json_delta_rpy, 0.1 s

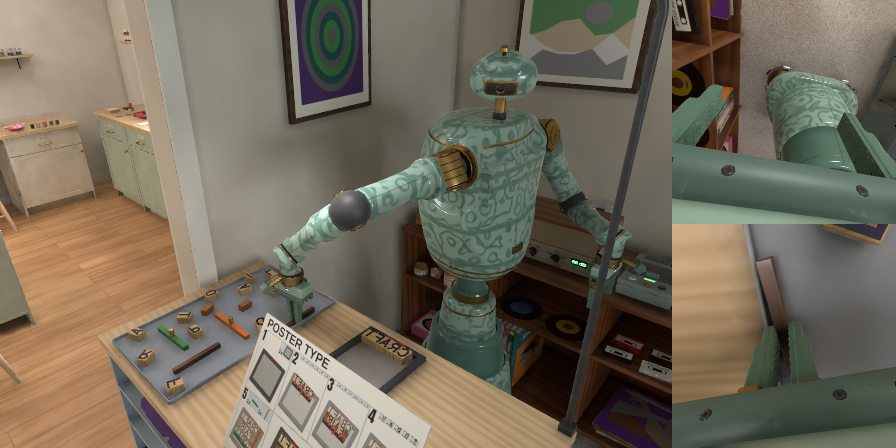R -192 -586 886, 1 0 -100, -98 -17 -1, 11. L 331 208 839, 0 0 -100, 0 -100 0, 110. Base. Camera 771 -1207 1711, -70 57 -42, 65 76 -4

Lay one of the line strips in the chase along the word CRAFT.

{"right": {"position": {"x": 0.2, "y": 0.6, "z": 6.0}, "grip": 0.00}}
